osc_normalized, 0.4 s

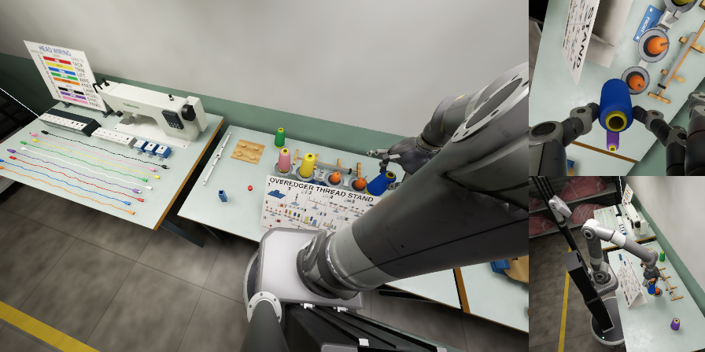R 369 -255 1019, 3 -3 -100, 99 17 2, 44, tips 0 -36 176, 30 107 171, 0 31 178, -30 98 175. Base. Camera 7 162 1567, 51 4 -86, 9 -100 0

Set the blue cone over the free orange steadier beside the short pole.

[0.265, 0.470, 0.322, -0.026, -0.001, -0.053, 0.62, 0.000, 0.000, 0.000, 0.000, -0.042, 0.023, 0.000, 0.000, 0.000, 0.000, -0.020, 0.009, 0.000, 0.000, 0.000]
